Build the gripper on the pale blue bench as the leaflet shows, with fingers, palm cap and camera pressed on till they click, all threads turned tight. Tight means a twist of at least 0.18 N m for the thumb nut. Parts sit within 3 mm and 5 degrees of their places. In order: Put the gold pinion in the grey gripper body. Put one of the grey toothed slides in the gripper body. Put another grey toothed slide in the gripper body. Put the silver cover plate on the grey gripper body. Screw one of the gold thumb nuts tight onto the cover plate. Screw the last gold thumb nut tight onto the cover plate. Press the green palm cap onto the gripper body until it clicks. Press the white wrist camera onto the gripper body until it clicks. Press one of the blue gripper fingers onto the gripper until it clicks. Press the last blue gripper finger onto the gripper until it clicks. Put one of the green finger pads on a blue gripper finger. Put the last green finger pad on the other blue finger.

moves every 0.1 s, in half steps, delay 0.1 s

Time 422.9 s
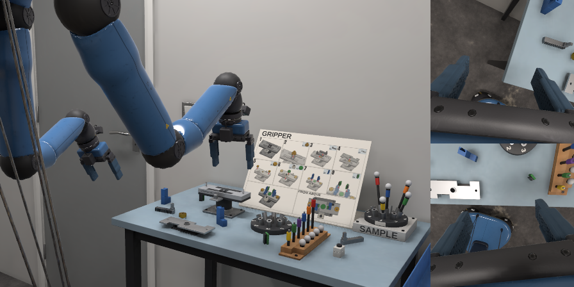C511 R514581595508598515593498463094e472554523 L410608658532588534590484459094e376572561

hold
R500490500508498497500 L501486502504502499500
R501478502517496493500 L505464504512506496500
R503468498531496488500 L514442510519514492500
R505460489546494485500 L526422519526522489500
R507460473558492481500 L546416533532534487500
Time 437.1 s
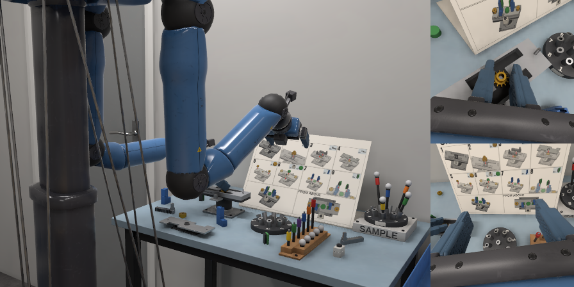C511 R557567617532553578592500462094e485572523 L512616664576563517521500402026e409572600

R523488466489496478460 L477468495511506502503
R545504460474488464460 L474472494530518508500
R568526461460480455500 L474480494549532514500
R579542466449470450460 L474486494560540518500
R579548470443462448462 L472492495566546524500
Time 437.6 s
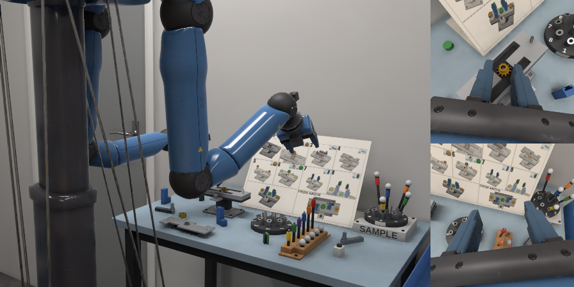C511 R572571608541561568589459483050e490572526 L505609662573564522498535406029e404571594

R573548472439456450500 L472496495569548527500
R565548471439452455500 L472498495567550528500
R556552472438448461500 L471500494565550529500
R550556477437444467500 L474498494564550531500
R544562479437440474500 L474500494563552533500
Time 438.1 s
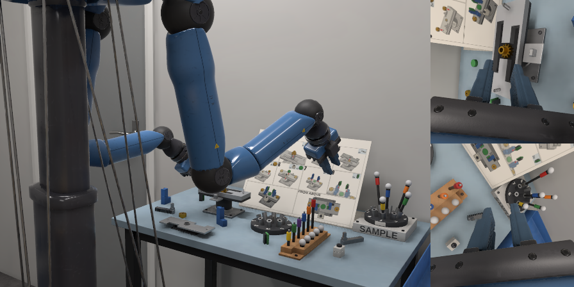C511 R589586601541577548557437553026e502570533 L497609661567567531447573457029e398569590

R538568478440436482500 L475502496562554535500
R530574481443432489500 L477504495562554535500
R523576484443430496500 L478502496560552536500
R515580487446428504500 L477502495560554538500
R508580487451430511500 L477502495558554540500
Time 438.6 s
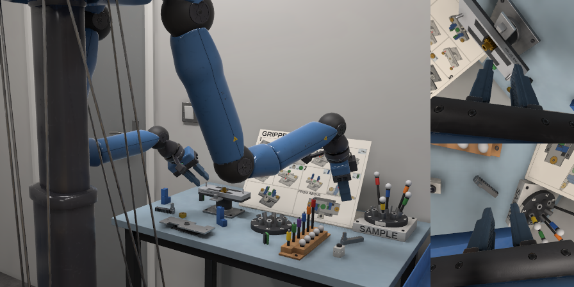C511 R597608596524594523499477597026e516565542 L490609659561570538421551533029e392568587

R502574489458440518500 L475502496556554541500
R499562491467454523500 L478502496556556541500
R497546492476472522500 L478502496555556542500
R497530495486486518500 L477502495553556543500
R496514498493494510500 L477502495553556543500
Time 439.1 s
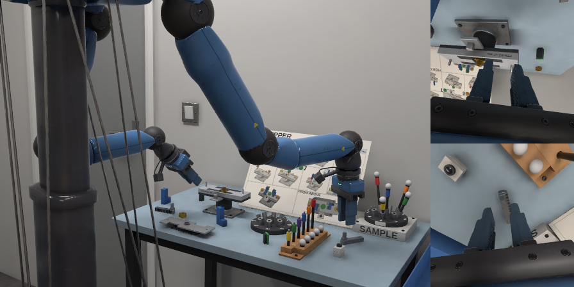C511 R597623593501600501464500593026e529556551 L484610658554571545445490583029e387566585

L477502495551556544500
L477502495550556545500
L477502495548556547500
L476504497548556547500
L478504496547556548500
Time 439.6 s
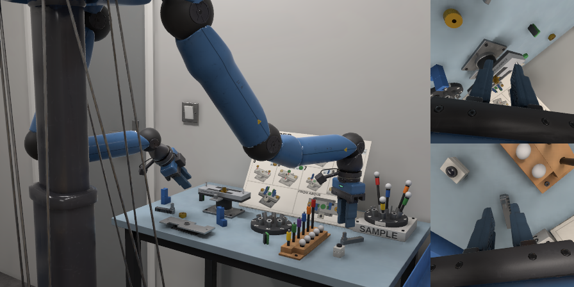C511 R597624593500600500463500593026e530555551 L477611657548571551509438578029e382564584

L477506495546556551500
R500500500 L475506496546556551500
L476506497543556550500
L475508496543556553500
L475512496541556554500
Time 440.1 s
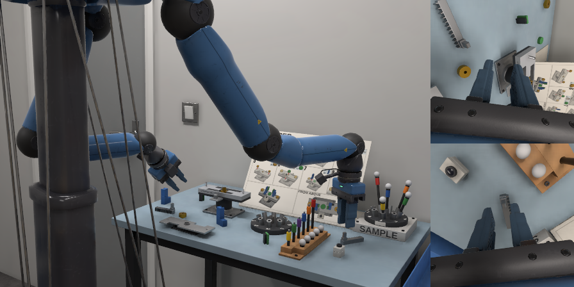C511 R597624593500600500463500593026e530555551 L471613655542571557573436526029e377562583

L476514497540556555500
L477516499540556555500
L478520501536552553500
L484522502529544548500
L490520503524536540500
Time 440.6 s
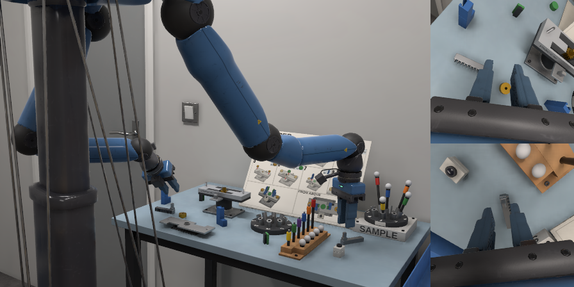C511 R597624593500600500463500593026e530555551 L465618655535571561593483467029e374560584

L495520503515526528500
L499518506510516517500
L500510503504508509500
hold
hold
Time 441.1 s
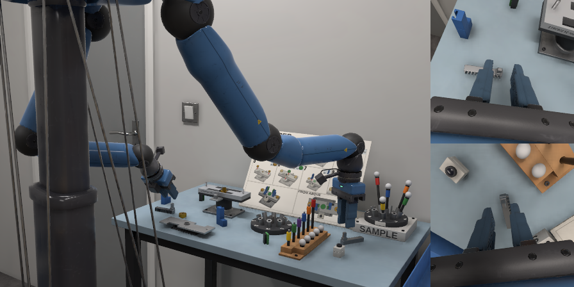C511 R597624593500600500463500593026e530555551 L464621656533571562588501453029e375561585

R498520501500496500500
R497540502501492502500
R497542502
R498534501
R500518500
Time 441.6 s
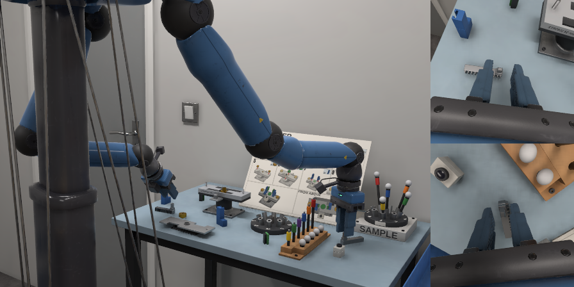C511 R597632594499600500460500592026e532554552 L464621656533571562588500453029e375561585

R500504500
hold
R499498498502500499474
hold
R500500500
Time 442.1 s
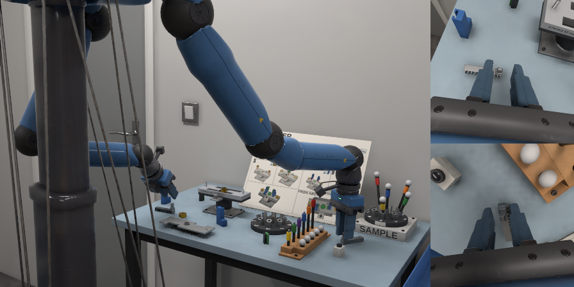C511 R597633594500600501460499592025e531554552 L464621656533571562588500453029e375561585

hold
hold
hold
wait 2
R501482502504500492500
R503460505510502480500
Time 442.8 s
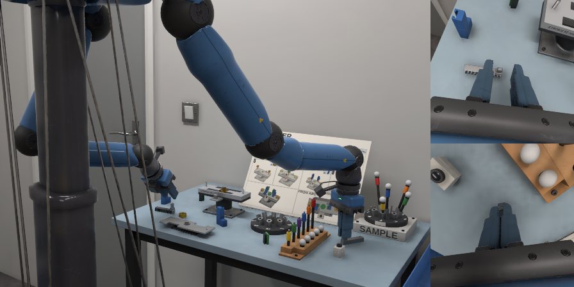C511 R597631594502600502460499592006e529555551 L464621656533571562588500453029e375561585

R500432507515508477500
R491412511516516478500
R475400520509524491500
R457398529500528507500
R441406542496530515500
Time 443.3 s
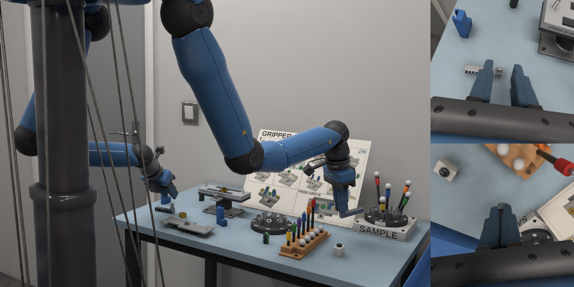C511 R591608598515598509476494597006e519562547 L464621656533571562588500453029e375561585

R433424551499528513500
R432442559521522488500
R435452564545518463500
R423456568555518463500
R412460573554518476500
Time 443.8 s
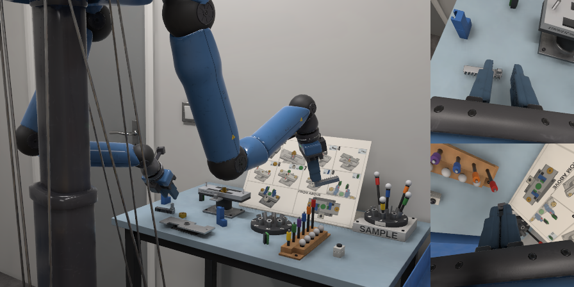C511 R572592614532590530494470595006e503568542 L464621656533571562588500453029e375561585

R404474576536518499500
R399490575515518524500
R399500575497520534500
R396502572488520535500
R401500568501518526500
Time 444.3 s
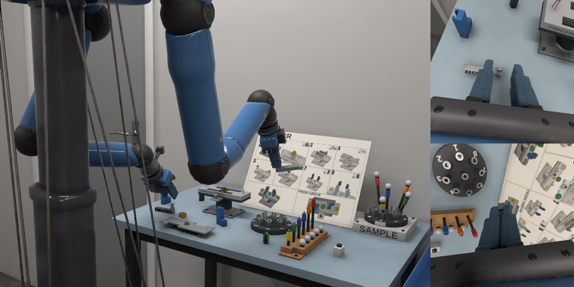C511 R545588634524591535518461590006e498568548 L464621656533571562588500453029e375561585

R407498566519516513500
R406500565517516513500
R399506565502518520500
R397518569496518522500
R400528574498516518500
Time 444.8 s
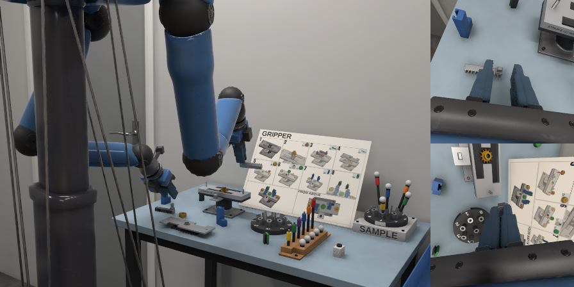C511 R517590652515591538540460582006e493565557 L464621655533571562588500453029e375561585

R409542565493516515500
R420556550482516513500
R445562530475512510500
R469562512473508507500
R487550502479504505500
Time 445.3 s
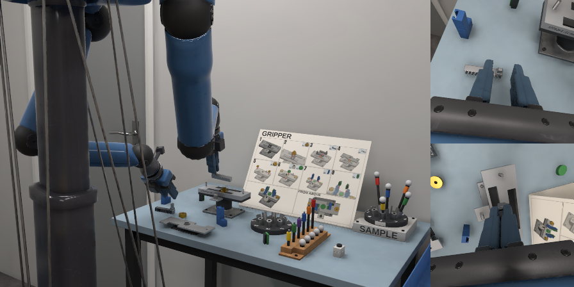C511 R499606663509598519554479581006e489557573 L464621656533571562588500453029e375561585

R497534500487502502500
R502518499
R499506498
hold
hold
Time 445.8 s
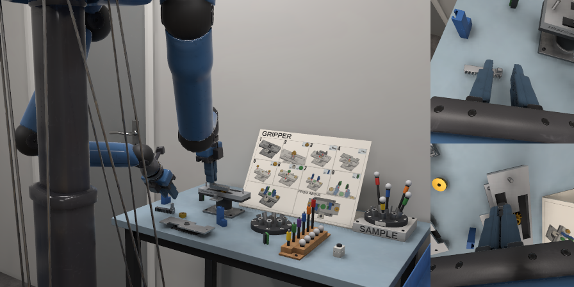C511 R499611663509599513555484582006e489555576 L464621656533571562588500453029e375561585

R500500500
R501504502
R501506502
R501506502
R500504500
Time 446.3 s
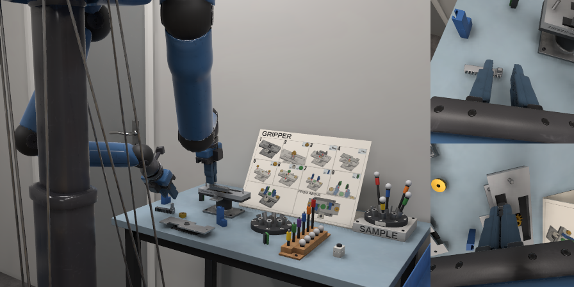C511 R499612664509599513555484582006e489555576 L464621656533571562588500453029e375561585

R500502497
R499502496497500502500
R498500497492500506500
R500500500483500510500
R501502502479500512500
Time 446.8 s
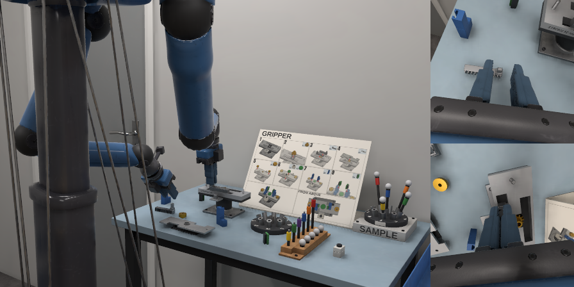C511 R499613663504600507555492583006e490552580 L464621656533571562588500453029e375561585

R500504500487500509500
R499506498495500503500
hold
hold
hold
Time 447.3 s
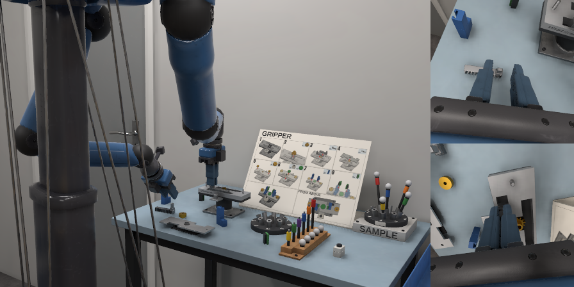C511 R499614664500600501555499583006e491549584 L464621656533571562588500453029e375561585

hold
R499504498
R500508500500498500500
R500508500
R499506498
hold
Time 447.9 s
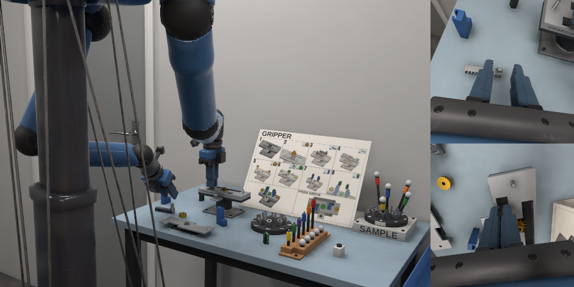C511 R499616664500600501555499584006e491548584 L464621656533571562588500453029e375561585

hold
hold
R499500498498500501512
hold
hold
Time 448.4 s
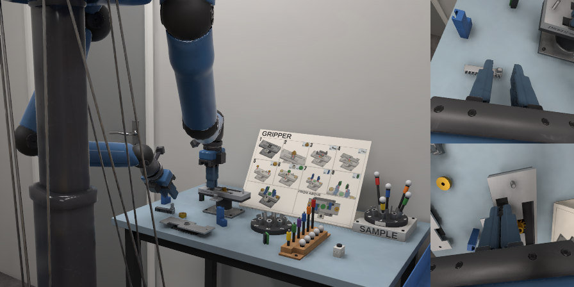C511 R499616664500600501555499584006e491548584 L464621656533571562588500453029e375561585

R499500498500500500500
hold
hold
hold
hold
R500478500 L503512508
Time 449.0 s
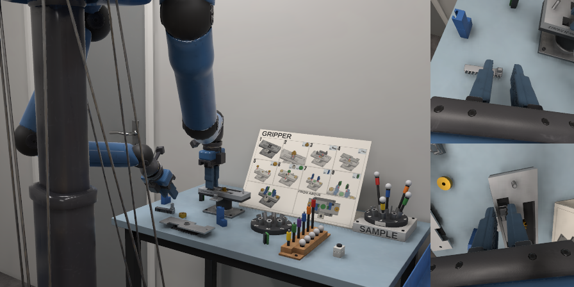C511 R499616664500600501555499584018e491548584 L464621656533571562588500453029e375561585

R503458498501502502540 L505524514
R519444489505510507540 L507530517
R537442476509522513540 L509532516
R562456460518538522540 L508526511500498500500
R585476447526550526535 L506518508
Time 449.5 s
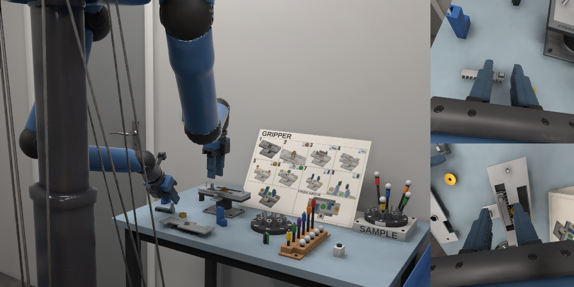C511 R504604660493600507565499576048e496555575 L466629660533571562588500453029e381564585

R595488444534558527500
R598492444539562526500 L500502500500500500471
R599494446542564521500
R602494447546564516500
R602494447544560510500 L500498500
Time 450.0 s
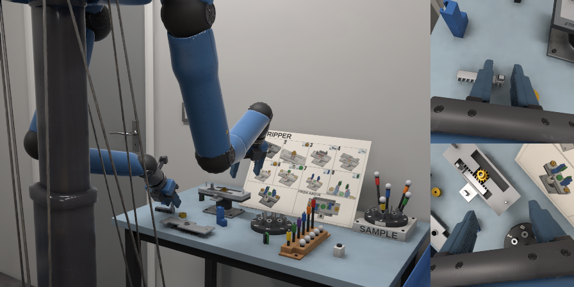C511 R531600645486587548596499529076e500568547 L466630661533571562589500454022e382564585

R599498446541554505500
R585512454533544501500
R566524465523532498500
R542528480515520497500
R520528490506510498500
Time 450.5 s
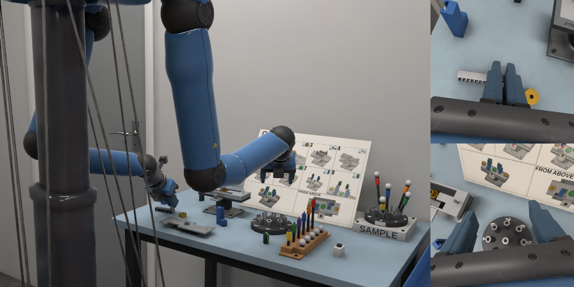C511 R553603634508567573599500489076e494571532 L466630661533571562589500454008e382564585

R505518497502504499500
hold
R500500500
hold
hold
hold
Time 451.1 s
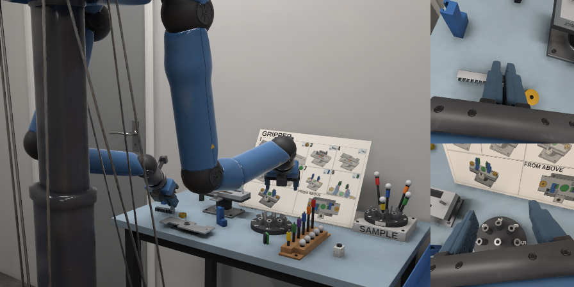C511 R555606633511566574599500486076e494571532 L466630661533571562589500454008e382564585

L500478500
L503454500
L512432499498502501500
L527416500497504502500
L555414505495504503500
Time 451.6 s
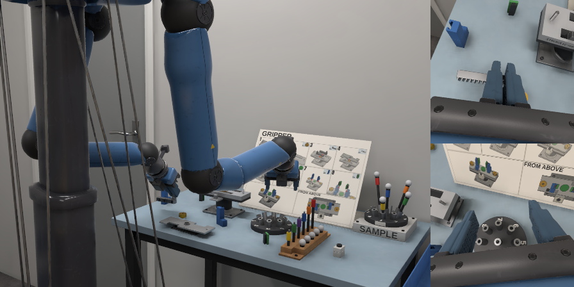C511 R555606633511566574599500486076e494571532 L469616661533572561588500452008e381564585

L581420506493504505500
L602436508493506505500
L615454509492508503500
L617468509492506506500
L616476508492506506500
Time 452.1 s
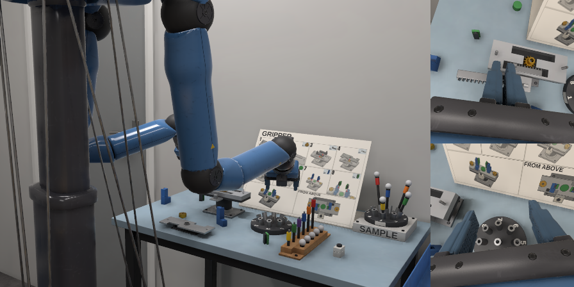C511 R555606633511566574599500486076e494571532 L497601663533577554585500448008e406572601

L613490507492506503500
L605506506494504502500
L578524506497504502500
L547538503
L520538500
